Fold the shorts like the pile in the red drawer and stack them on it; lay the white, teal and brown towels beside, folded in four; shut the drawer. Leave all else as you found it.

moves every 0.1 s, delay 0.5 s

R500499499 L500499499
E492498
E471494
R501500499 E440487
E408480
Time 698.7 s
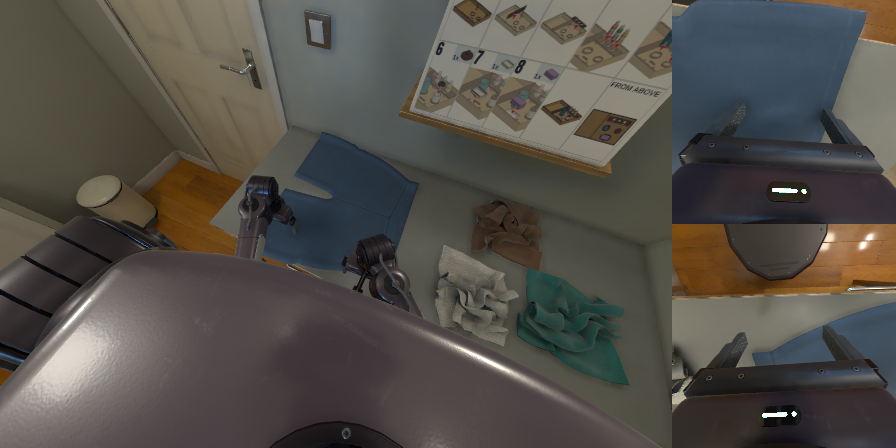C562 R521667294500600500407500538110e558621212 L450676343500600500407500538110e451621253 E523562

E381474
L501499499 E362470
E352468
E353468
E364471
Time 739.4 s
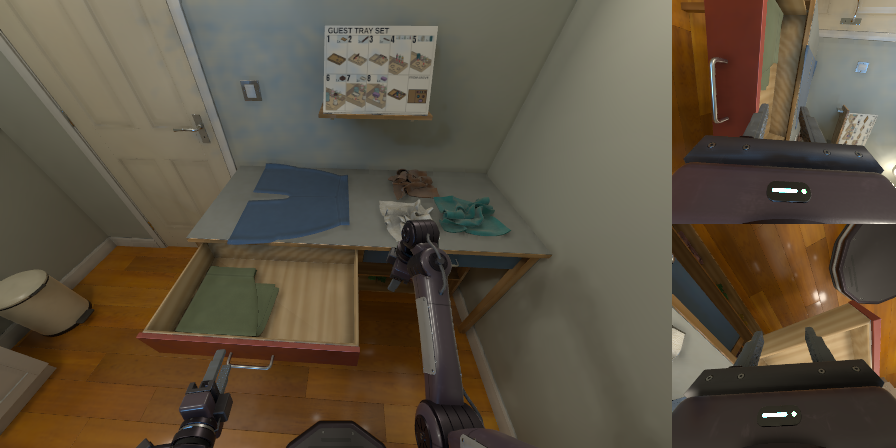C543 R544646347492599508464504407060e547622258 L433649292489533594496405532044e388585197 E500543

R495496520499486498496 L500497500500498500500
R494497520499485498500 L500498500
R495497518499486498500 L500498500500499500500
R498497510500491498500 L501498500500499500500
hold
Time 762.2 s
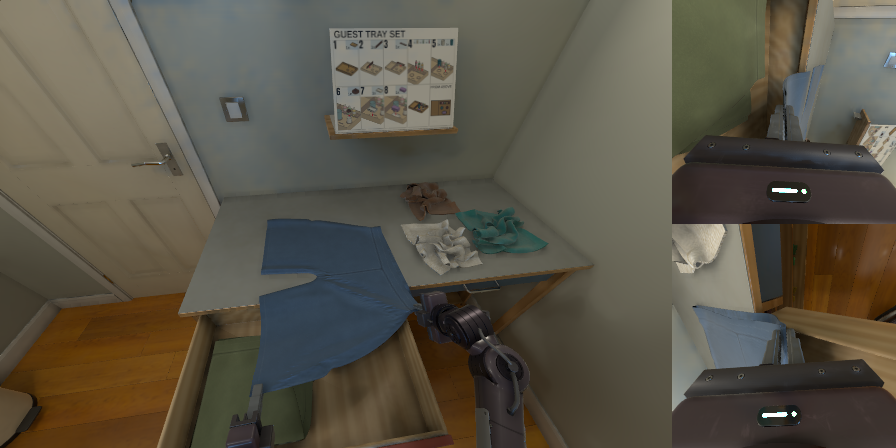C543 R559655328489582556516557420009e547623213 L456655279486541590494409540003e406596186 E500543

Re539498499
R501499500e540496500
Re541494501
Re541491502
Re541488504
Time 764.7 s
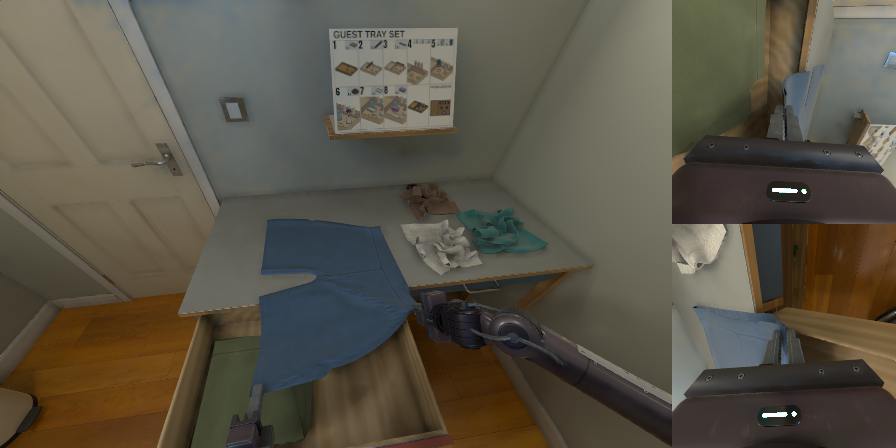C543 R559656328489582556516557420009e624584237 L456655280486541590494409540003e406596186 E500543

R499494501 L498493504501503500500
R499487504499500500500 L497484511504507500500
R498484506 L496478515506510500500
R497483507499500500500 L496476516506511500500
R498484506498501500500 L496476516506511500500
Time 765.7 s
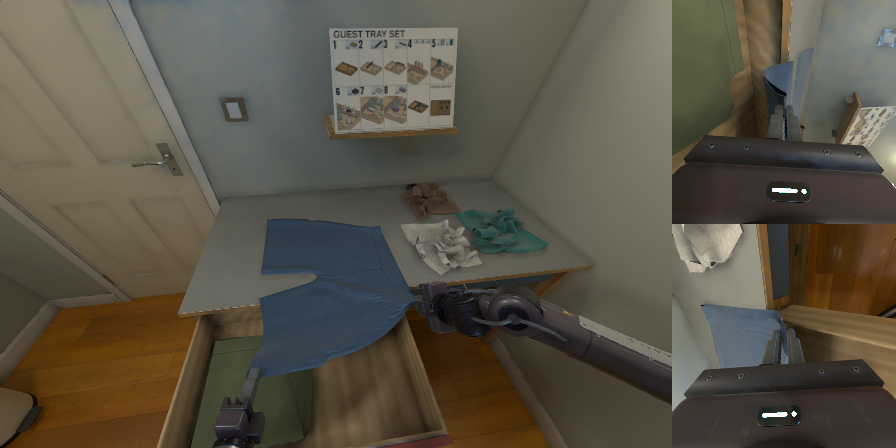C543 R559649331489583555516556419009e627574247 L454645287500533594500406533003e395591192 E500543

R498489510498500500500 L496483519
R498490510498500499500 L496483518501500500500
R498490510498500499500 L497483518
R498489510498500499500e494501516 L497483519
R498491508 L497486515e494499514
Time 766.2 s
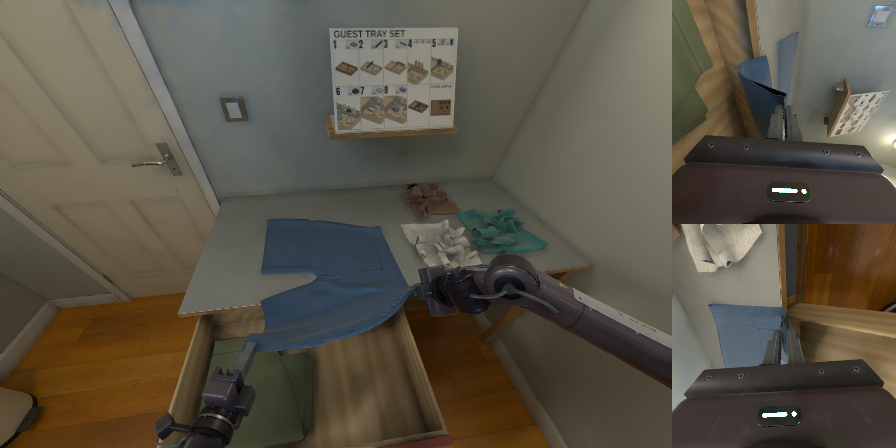C543 R558641336490585551516552416009e625577253 L452634297510528595503404528003e384585202 E500543

R499494505499500500500 L498490509e493498516
R499496502499500500500 L499493505e494498516
R499495502 L502493505e492500524
R500496502499500500500 L505493506500501499500e490498537
R500497503 L500494506500500500500e489493543
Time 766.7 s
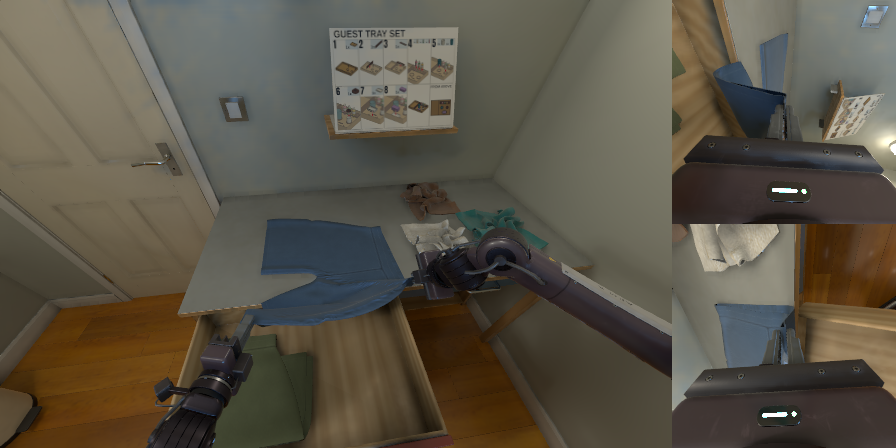C543 R557636342491587548516549414009e621579261 L451625308510528596503404528003e381584207 E500543

R499497503 L495496505e491489540
R499497502 L497497504e495492534
R499497501 L500497503499499500500e497495531
R500498501499500500500 L498497503e499492530
R500498502 L498497504499499500500e500492528
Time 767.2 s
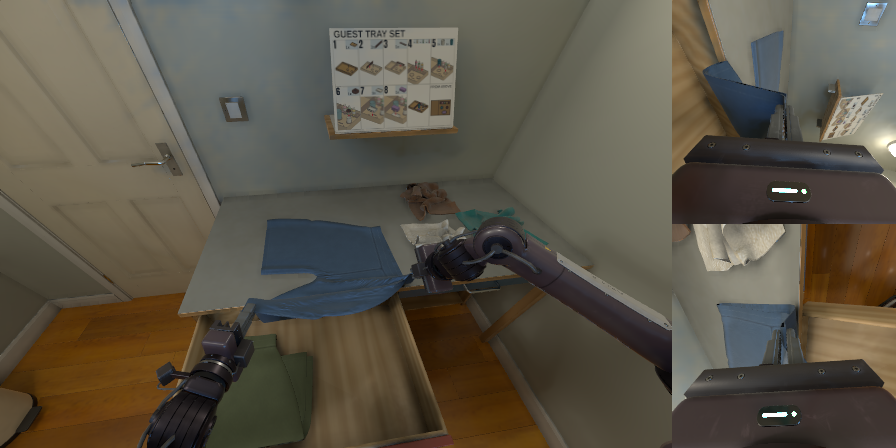C543 R556634344491588546516547413008e619579264 L451621312511528595502404528003e377583221 E500543

R500498502 L500497504499499500500e501494527
R499498502500500499500 L500497504499499501500e501493527
R499498502 L498497504499500501500e503490522
R500498502 L498497504499499501500e500491518
R500498501e499497504 L499497504499499500500e501494512
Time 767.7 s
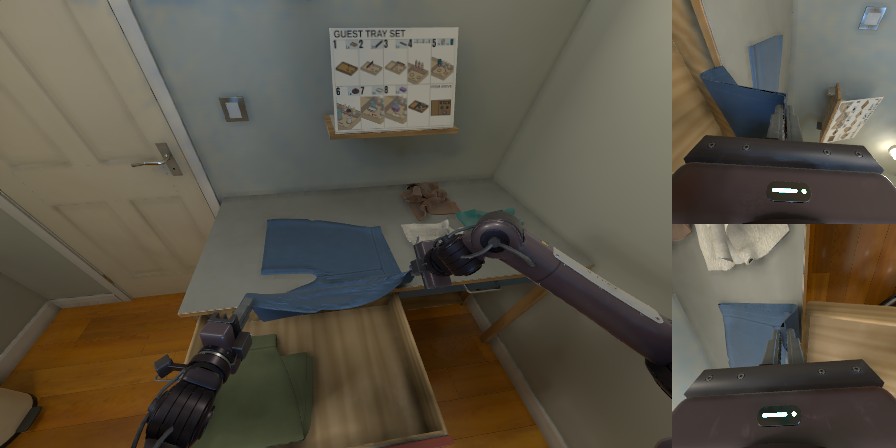C543 R556633345491589545516546413008e618579266 L449620314509529595502404529003e374578240 E500543

R500498501499500500500e499496505 L500497504499499500500e501494510
R500497504e497496508 L500496508498499500500e502488516
R499496507499500500500e496495511 L499494513497498500500e503479525
R498496509498500500500e495494513 L498492515496498500500e505473528
R498495511498500500500e493493515 L497490518495497501500e500469515
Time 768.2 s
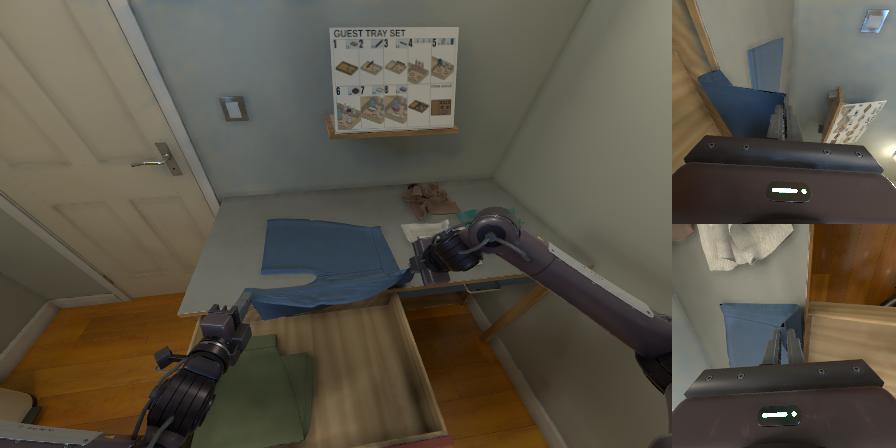C543 R556632347491589545516546413008e617579268 L449618317508531595503405531003e375574252 E500543

R498493512498500499500e492491516 L497487522495497501500e493468493
R498493510498500499500e493490515 L497488518495497500500e490473482
R498495508e495492512 L498490513496498500500e491479479
R499496506499500500500e495494509 L499492510497499500500e492485477
R499496506e495495509 L499493509497499500500e492494476
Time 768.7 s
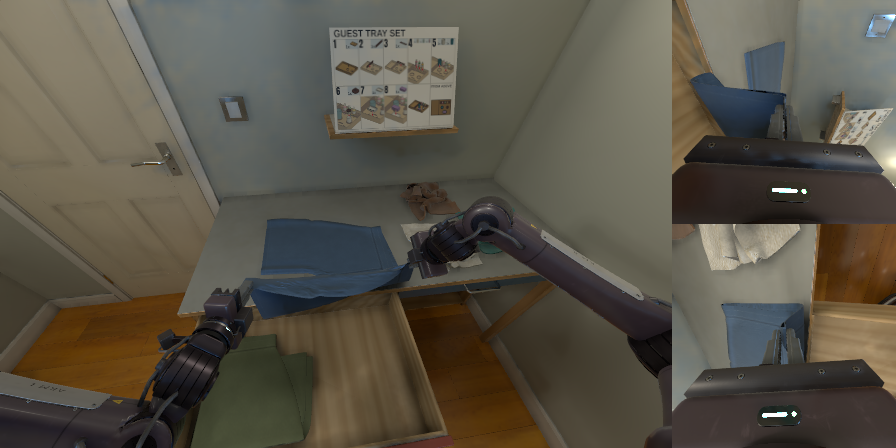C543 R555631351492590542516543411008e616576272 L448615324505537593501407537003e376565262 E500543

R499497506499500500500e494495509 L500494509496499500500
R499496507499500500500e494494509 L499495508496499500500
R499497506e493495509 L497496508496498500500
R499497506499500500500e495494508 L497497509496498500500
R500497507498500499500e493493510 L496498512495498501500
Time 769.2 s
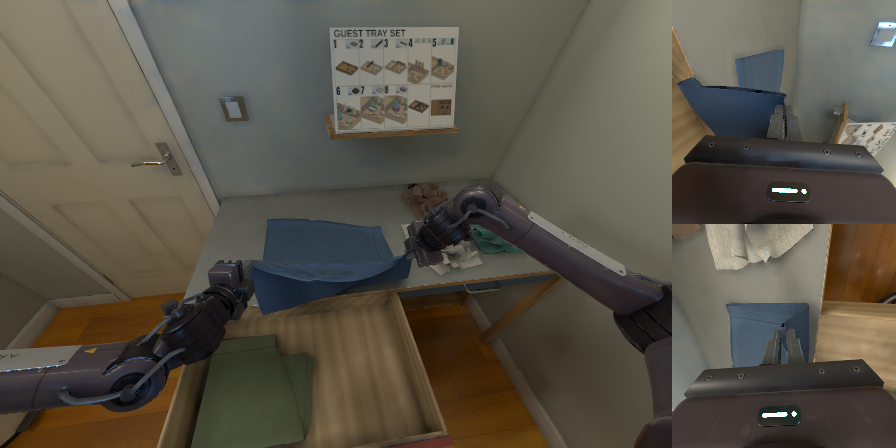C543 R554629356492592539517540410008e613572279 L446610334500544590500410544003e372552255 E500543

R499497511498500499500e491491512 L495499517493498500500
R497499513498500500500e489489514 L494501522491497500500e513493532
R497499515498500500500e487488515 L494502524489496500500e516493533
R497499515497500499500e485487516 L494501525488496499500e516490529
R497499516497500499500e484486516 L494499526488496499500
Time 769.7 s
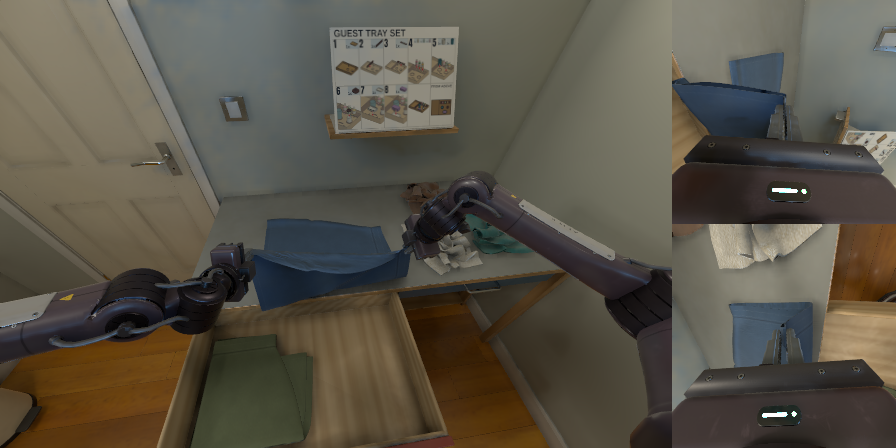C543 R553627361493593537517537409008e610568283 L446607340498550587498413550003e372550253 E500543

R497498516498500500500e483488515 L495499526489497499500
R498498516498500500500e481489515 L496499527489497499500
R498499515497500499500e479490515 L495499527489497499500
R498499516497500499500 L495499526489497499500
R498498515498500499500 L495498524490497499500
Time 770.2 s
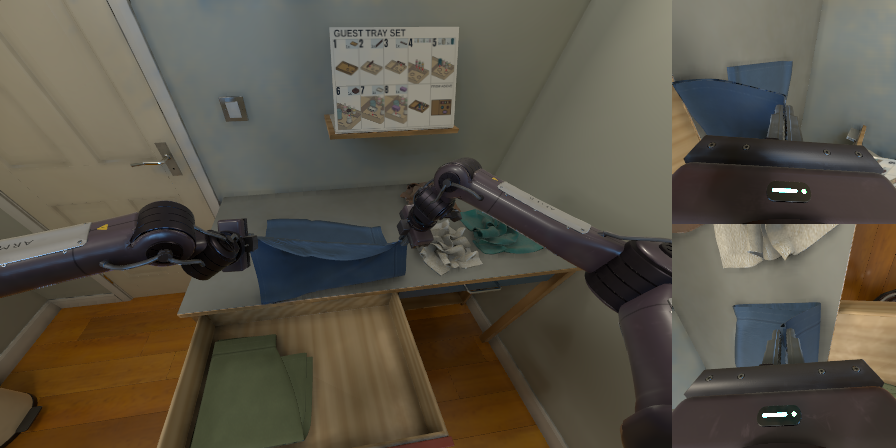C543 R552627369494595531517532407008e604562290 L442607354494565576494424565003e378545268 E500543

R498498508 L498498514494498500500
L500499503
R501499497500500500500
L500498497
hold
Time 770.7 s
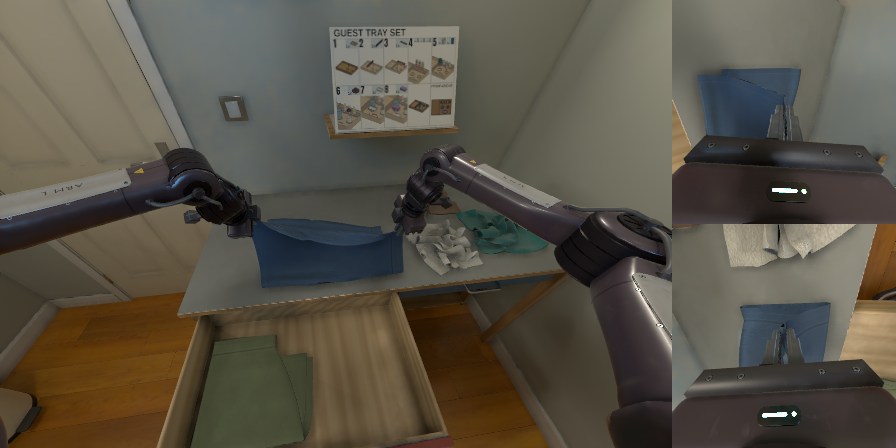C543 R550627378495596526518527405008e594556297 L439607369491580559488440579003e388540280 E500543

hold
hold
L500499499
L499499499
hold
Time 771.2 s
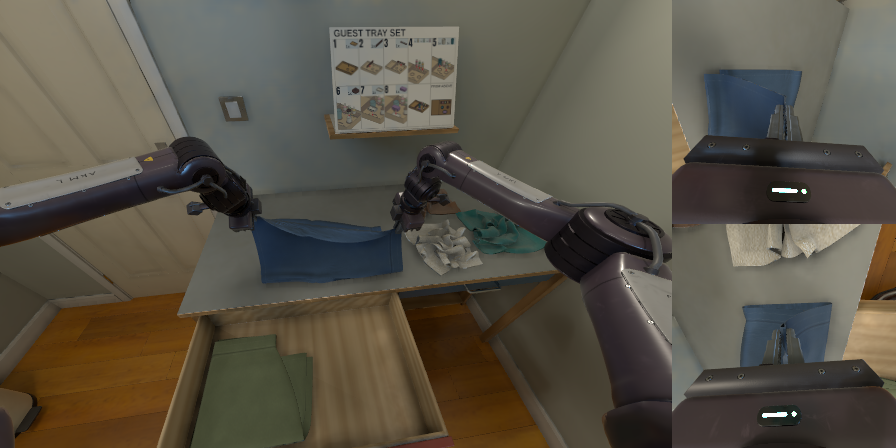C543 R550627380495597525518526405008e591556299 L439607372491582557487443581003e391540283 E500543

hold
hold
hold
hold
hold
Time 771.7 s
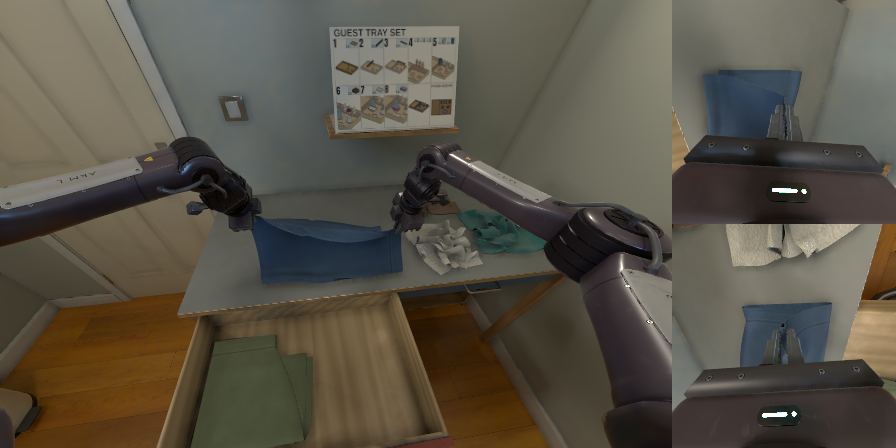C543 R550627380495597525518526405008e591556299 L439607372491582556487443581003e391540283 E500543

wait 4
R500499498 L500499498
R500499496 L500499497 B502499500
R500499494 L499499495 B504498501
R500499494 L499499495 B505497502
R499500493 L499499494 B506497502
R498499490 L498499492500501500500 B508496501
R498499488500501500500 L498499490 B509496502
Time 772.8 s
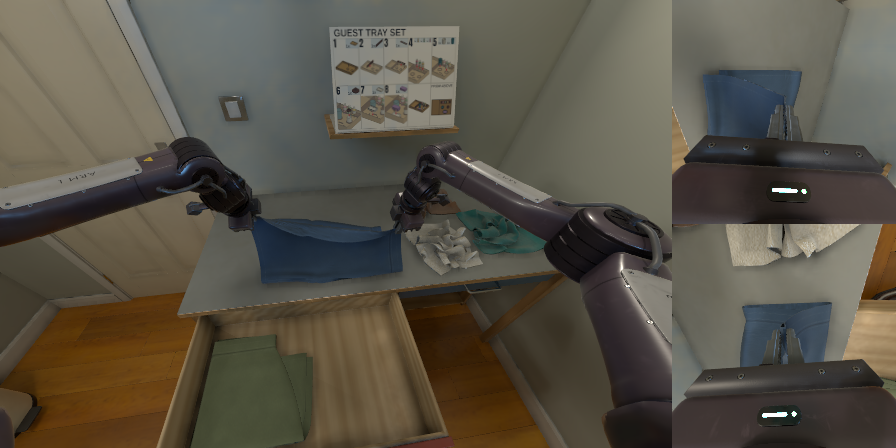C543 R550627380495597525518526405008e591556299 L439607372491582556487443581003e390540283 E500543

R498499488 L498499490 B510495502
R498499487 L497499489 B511495503
R498499486 L497499488 B512494503
R497500485 L497499487500501500500 B512493503
R496500484500501500500 L497499487 B513493503
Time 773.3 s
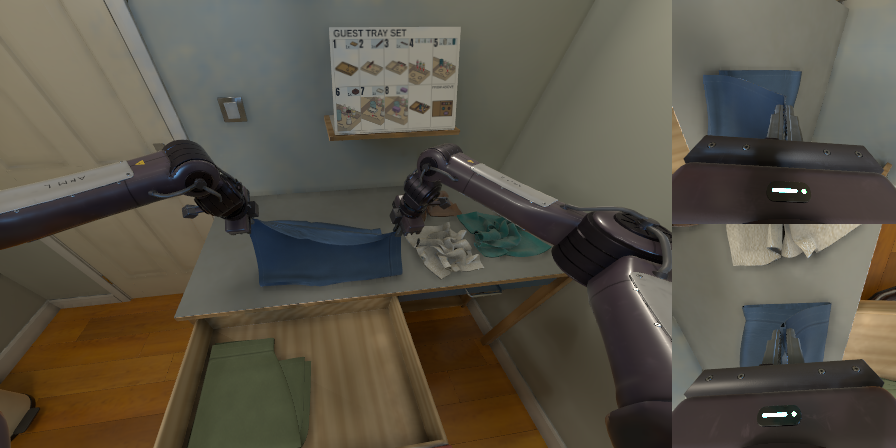C543 R549627376495597525518526405008e593556297 L438607369491582557488443581003e389540281 E500543

R497499483 L497499486 B514493503
R497499484 L496499486 B514493503
R497499484 L496499486500501500500 B514493503
R497499483500501500500 L496499486 B514493504
R496499483 L496499486 B514493504
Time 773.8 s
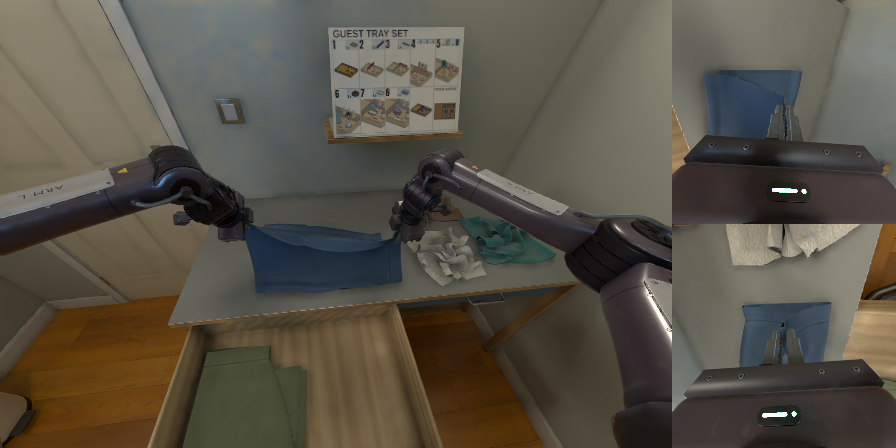C543 R547627369495597525517526405008e597557294 L436607363492582557488443581003e385541277 E500543

R496500484 L496499486 B514493503
R497499485500501500500 L497499487499501501500e496498493 B514493503
R497499485 L497499488e496498493 B513494503
R497499485 L497499488500500500500e496501493 B512494503
R497499486 L496499488e496502493 B512494503
